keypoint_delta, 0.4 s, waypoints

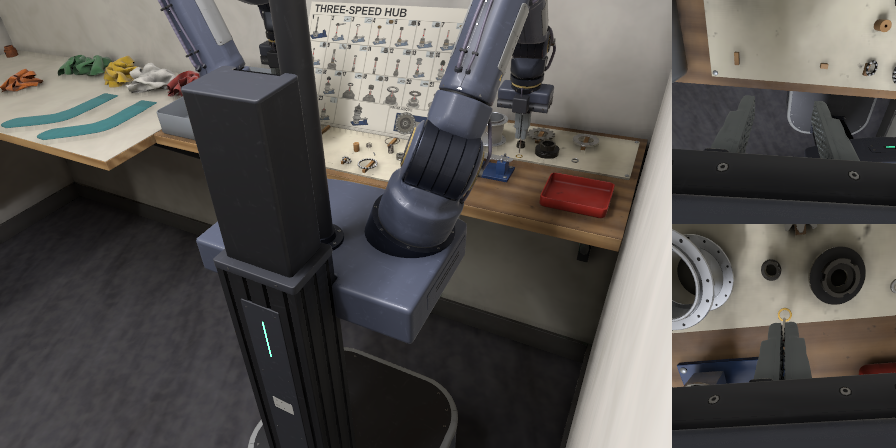R 385 591 1131, 6 99 9, 86 0 -51, 2. L -160 484 1241, 0 100 0, 86 0 -51, 50. Base. Camera 1501, -5 58 81, 100 9 0

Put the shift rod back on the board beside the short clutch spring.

R500487501504499498496499502 L500500500 B500500500
